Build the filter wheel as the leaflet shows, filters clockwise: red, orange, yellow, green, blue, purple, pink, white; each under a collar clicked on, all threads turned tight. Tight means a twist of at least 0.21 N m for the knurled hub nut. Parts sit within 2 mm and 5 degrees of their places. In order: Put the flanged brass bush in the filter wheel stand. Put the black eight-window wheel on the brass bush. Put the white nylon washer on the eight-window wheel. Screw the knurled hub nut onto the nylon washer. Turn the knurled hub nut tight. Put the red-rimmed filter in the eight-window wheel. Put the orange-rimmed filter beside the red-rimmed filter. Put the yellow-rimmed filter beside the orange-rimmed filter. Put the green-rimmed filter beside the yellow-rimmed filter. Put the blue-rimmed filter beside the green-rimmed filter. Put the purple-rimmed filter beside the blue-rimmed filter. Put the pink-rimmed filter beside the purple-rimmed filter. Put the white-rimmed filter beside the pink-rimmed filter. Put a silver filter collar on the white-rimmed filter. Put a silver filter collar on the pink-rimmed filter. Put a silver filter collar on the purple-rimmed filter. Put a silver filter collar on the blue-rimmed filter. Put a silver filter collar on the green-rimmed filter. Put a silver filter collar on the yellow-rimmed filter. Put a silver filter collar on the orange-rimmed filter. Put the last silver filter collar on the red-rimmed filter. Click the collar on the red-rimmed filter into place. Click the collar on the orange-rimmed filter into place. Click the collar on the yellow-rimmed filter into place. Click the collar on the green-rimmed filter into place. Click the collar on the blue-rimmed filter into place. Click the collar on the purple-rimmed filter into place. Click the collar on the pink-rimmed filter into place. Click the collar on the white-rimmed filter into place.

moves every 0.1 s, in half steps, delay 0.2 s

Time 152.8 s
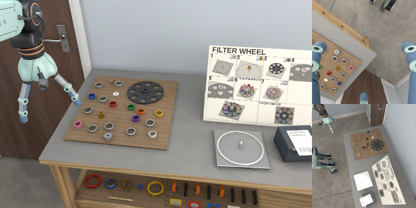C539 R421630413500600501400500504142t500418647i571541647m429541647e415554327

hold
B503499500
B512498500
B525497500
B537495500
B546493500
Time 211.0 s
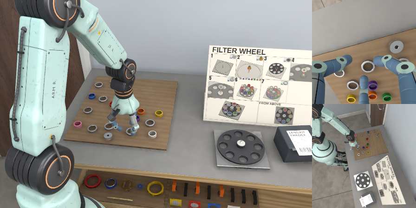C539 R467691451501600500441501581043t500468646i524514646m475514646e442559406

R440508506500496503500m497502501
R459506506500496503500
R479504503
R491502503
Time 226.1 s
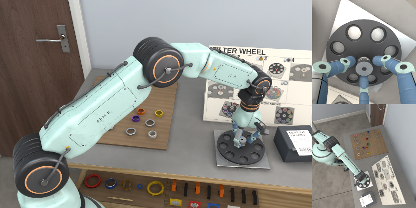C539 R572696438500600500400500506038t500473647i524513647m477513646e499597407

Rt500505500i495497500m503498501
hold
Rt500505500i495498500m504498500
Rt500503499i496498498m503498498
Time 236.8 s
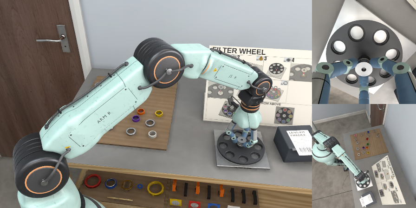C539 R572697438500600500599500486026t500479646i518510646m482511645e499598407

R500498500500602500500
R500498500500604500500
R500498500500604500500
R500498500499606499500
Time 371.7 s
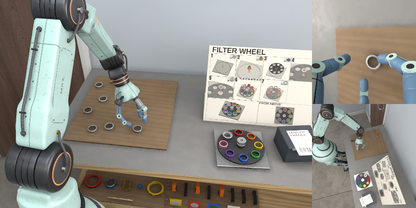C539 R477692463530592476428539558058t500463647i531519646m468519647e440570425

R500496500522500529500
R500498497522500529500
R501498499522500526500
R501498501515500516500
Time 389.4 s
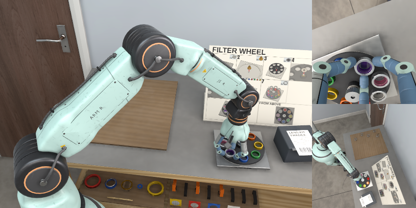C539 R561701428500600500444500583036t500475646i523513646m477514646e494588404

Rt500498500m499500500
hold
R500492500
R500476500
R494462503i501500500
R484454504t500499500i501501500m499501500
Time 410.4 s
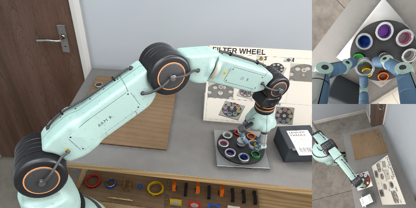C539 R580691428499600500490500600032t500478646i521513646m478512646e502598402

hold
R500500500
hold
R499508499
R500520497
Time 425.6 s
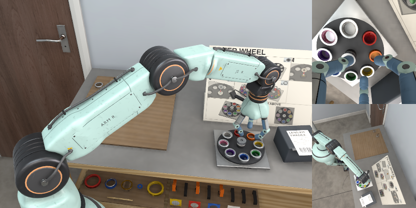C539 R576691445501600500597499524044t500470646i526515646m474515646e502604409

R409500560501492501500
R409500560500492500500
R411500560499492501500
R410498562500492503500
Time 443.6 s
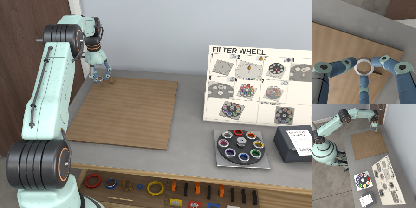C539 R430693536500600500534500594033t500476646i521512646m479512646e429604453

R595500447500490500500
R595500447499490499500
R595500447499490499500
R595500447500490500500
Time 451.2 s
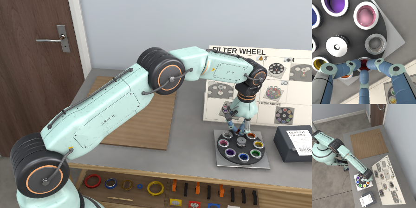C539 R573699453501600500479500598013t500485645i512507646m488508646e501608414

R500486503t500498501i499500500m500499500
R500470503t500503499i495497497m505497497
R500474500t500499500i501501500m499501500
Rt500499501
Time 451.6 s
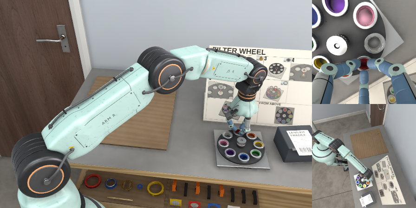C539 R573697454500600500479500598015t500484646i513507646m487508646e500608414

Rm496502502
hold
R519500491
R556500472
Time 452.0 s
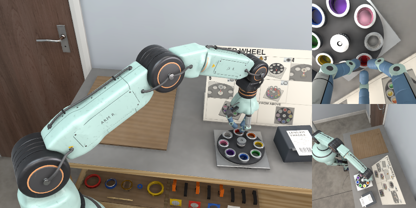C539 R573695454500600500479500598016t500483647i514508646m486508646e500606414

R569506466
R540516479
R510520493
R499520501
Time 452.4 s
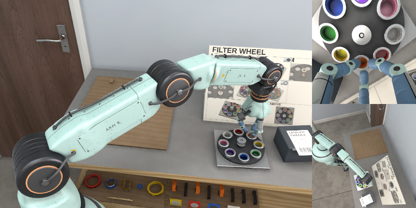C539 R583696448500600500479500598017t500483647i514508646m486508646e506616411

R500520500
R503522500
R503526500
hold
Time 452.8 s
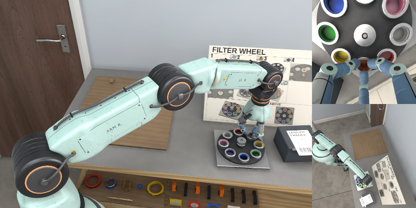C539 R583698448500600500479500598016t500483647i514508646m486508646e507618411

R501510501i500500502m498501501
R501484501
R501468501
R500472500
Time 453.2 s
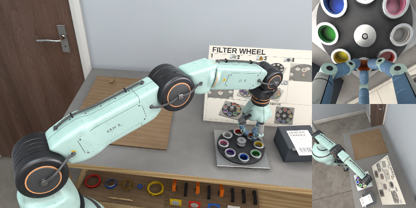C539 R583698448500600500479500598017t500483647i514508646m486508646e507619411

Rm501500500
hold
hold
R516502458i500500499
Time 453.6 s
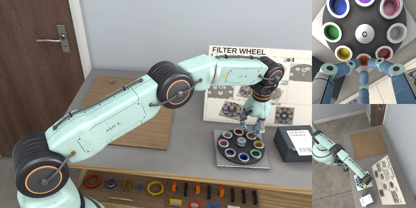C539 R583694448500600500479500598017t500483647i514508647m485509647e506617410

R527504420
R521510437
R508516479
R500522500
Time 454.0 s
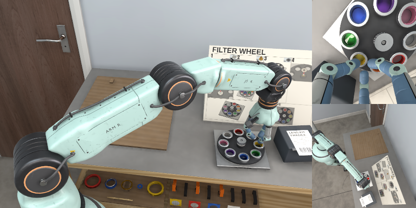C539 R587695438500600500479500598017t500483647i514508646m486508647e508615406

R500522503
R500522500
R500524500m499500501
R500524500i500500501m498500501
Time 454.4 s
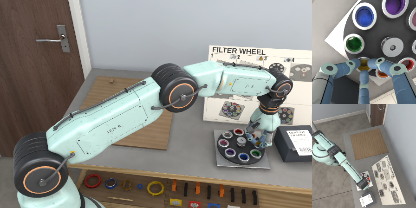C539 R587698437500600500479500598017t500483647i514508646m487508646e509615405

R501518501
R501494501m497501501
R501470501i500500502
R501468501500500500500
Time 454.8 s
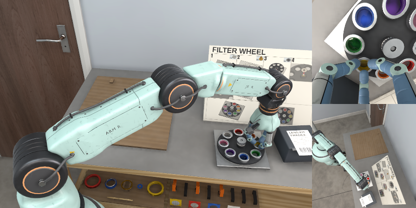C539 R587699437500600500479500598016t500483647i514508645m487507646e509616405

Rm500500499
R500498500m501500500
R500500500
Ri500500499
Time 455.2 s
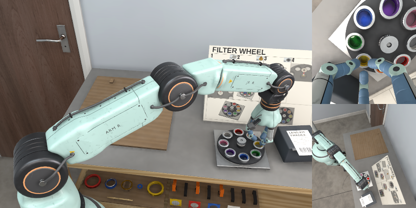C539 R587694437500600500479500598017t500483647i514509647m485508647e508614405

hold
R497500494
R482502460
R466504428
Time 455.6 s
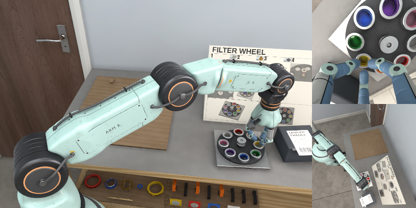C539 R587694437500600500479500598017t500483647i514509646m486508647e508614405

R472508444
R488516478
R501522499
R501524501
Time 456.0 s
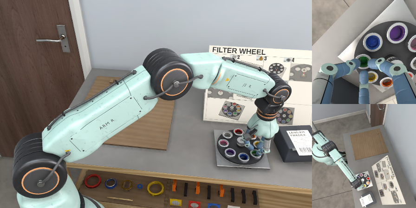C539 R582696426500600501479500598017t500483647i514509646m486508647e505602401

R500522500
R497526500m499500500
hold
R500520500i501499501
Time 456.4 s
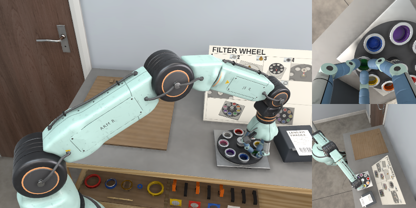C539 R582698427501600500479500598017t500483647i514509646m486509646e505603401

R500494500
R500470500t500504499i499499500m501499500
R500468500t500507497i494496497m506496497
Rt500499500i500501500m500500501
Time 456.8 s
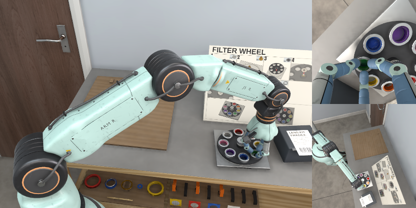C539 R582697427500600500479500598017t500483647i515508646m486508646e505603401

R500498500t500497501i502501501m498501501
Ri503502502
R494500497
R458504484
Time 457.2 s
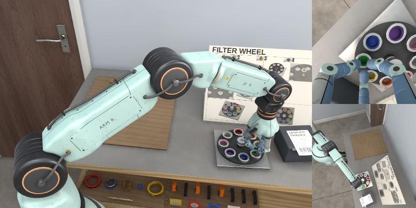C539 R582694427500600500479500598015t500484646i513508646m487508646e504601401

R426506473
R443510480
R480516494
R500524500
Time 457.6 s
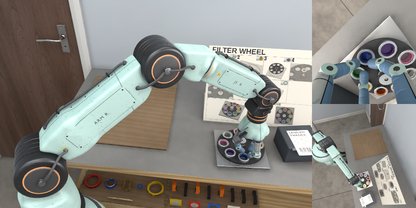C539 R572695423500600500479500598017t500483647i514508647m486508647e499593400

R503524500
R500520500
R500526500
R500528500t500501500
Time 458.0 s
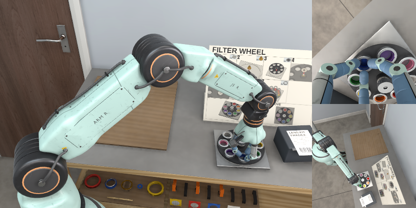C539 R571698423500600500479500598017t500483647i514508646m486508646e499592401

R501520499t500502499
R501496499
R501472499t500505498i496498499m504498499
R500470500t500507497i493496496m508496496
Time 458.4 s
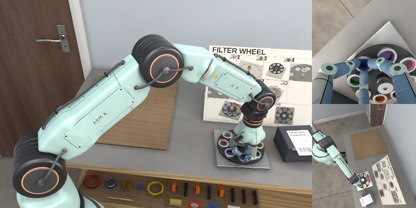C539 R571699423500600500479500598018t500483647i514508646m485508646e499593401

Rt500499500i501500500m500500501
R500498500
Rt500496502
Ri502501501
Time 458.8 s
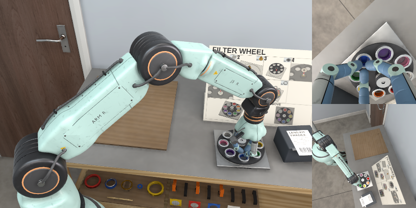C539 R571694423500600500479500598010t500486645i511506645m489507645e498591400

hold
R478500512
R439502532
R431506534
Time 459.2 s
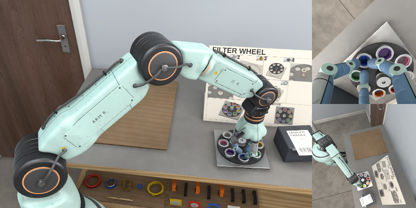C539 R571695423500600500479500598016t500484647i514508646m486508647e498591400

R461512517
R493520504
R504524499
R501522499
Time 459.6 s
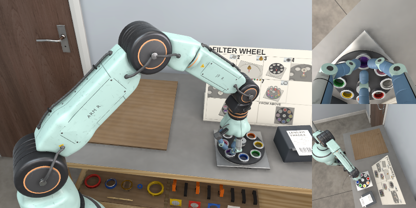C539 R560696428500600500479500598016t500484647i514508646m486508647e492585403

R499524499m498500500
R499526499
Rt500499501
R499508501
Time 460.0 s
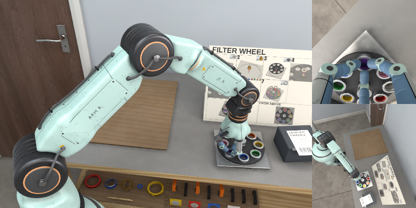C539 R561699428501600500479500598015t500485646i514508646m487509646e493587404

R499482501t500500501i498499499m500498500
R499468501t500504499i493496497m505496498
R499476499t500499500i501500501m500500501
hold
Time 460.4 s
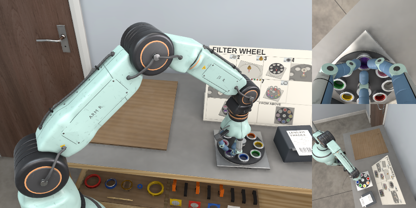C539 R561696428500600500479500598015t500485646i513508646m486508646e492586404

hold
R501500501
R492500524
R477502563
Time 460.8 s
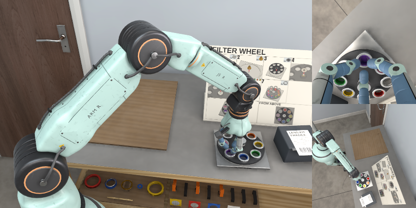C539 R561694428500600500479500598016t500484646i514508647m487508647e491585403

R473508571
R486516538
R498520507
R501522499
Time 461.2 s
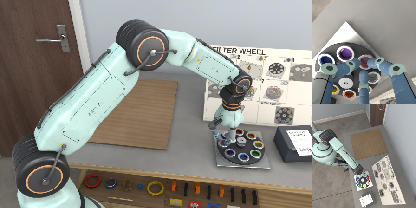C539 R557696439500600500479500598016t500483646i514508647m486508647e490586408

R500522500
R499524499m499501500
R499526499i499502500
R499526499m499502501
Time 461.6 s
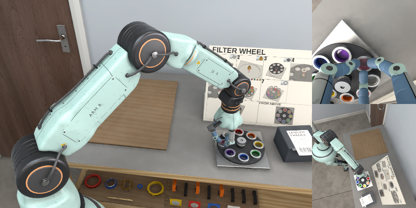C539 R557698439501600500479500598016t500483647i515507646m487507646e491588409

R500508500t500501500
R500482500t500503499i498501500m501500500
R500468500t500506498i494498498m506498498
R499474499t500499500i500500501m500501500
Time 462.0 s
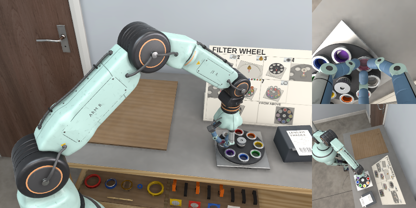C539 R557698439500600500479500598016t500483647i514508646m486507646e491588409

Rt500498501
Rm497502502
hold
R512502522
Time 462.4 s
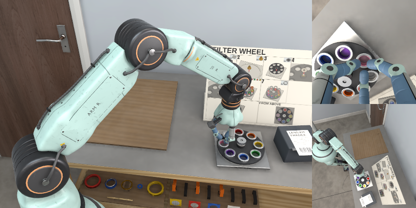C539 R556694439500600500479500598015t500484646i513508646m487508646e489586408

R530502562i501500500
R531508569
R517516536
R504520507
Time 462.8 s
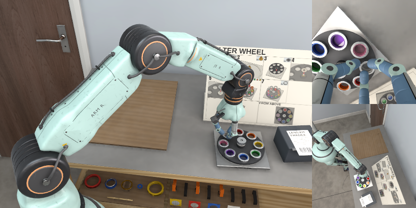C539 R561695447500600500479500598017t500483647i514508647m486509647e492590411

R500522497
R499522499
R500524500
R499528499
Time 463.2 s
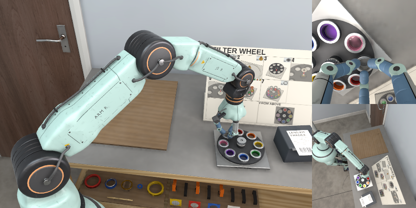C539 R562698450500600500479500598017t500483647i514508646m486508646e494596413

hold
R499510499i499501501m499500501
R499482499
R500470500i500502501
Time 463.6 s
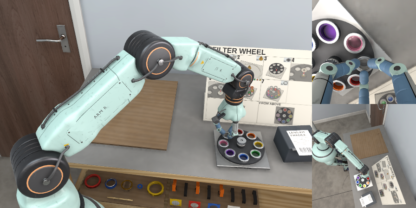C539 R562698450501600501479500598017t500483647i515508646m486508646e494596413

R500476500i500501500
Ri501500500
Ri500499500
hold
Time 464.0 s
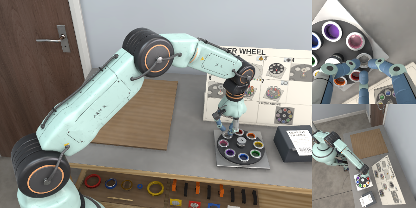C539 R562694450500600500479500598017t500483647i514509647m485508647e493594413

R499486499t500488500i510505500m490506500
R499458499t500481500i516509500m484510500
R497440497i515509500
R493432496
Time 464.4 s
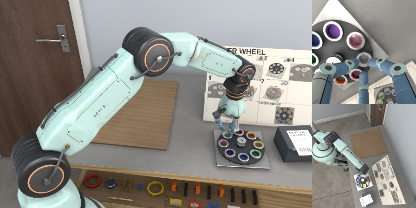C539 R562692450500600500479500598027t500478647i518510647m481511647e492593413

R482436489
R472442482
R460458474
R449478468
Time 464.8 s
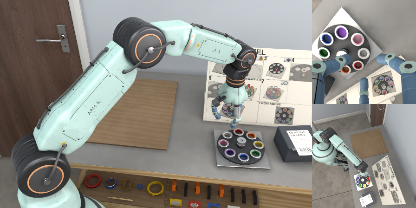C539 R559678448500600500479500598054t500465647i530518647m469518647e488586410

R450494470
R461500476
R478500485
R492500494
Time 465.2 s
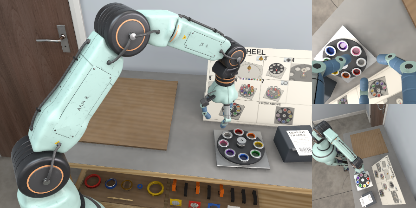C539 R549674442500600500479500598055t500465647i531518647m469518647e479575406

hold
hold
R500500500
hold
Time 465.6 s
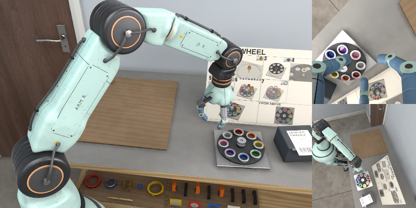C539 R547674441500600500479500598055t500465647i531518647m469518647e477573405

hold
hold
hold
hold
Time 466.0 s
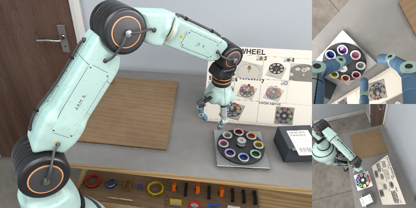C539 R547674441500600500479500598055t500465647i531518647m469518647e477573405

hold
hold
hold
hold
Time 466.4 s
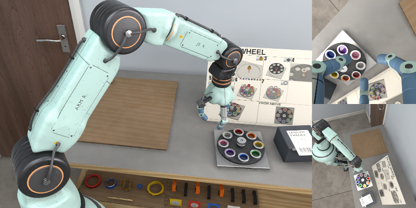C539 R547674441500600500479500598055t500465647i531518647m469518647e477573405

done
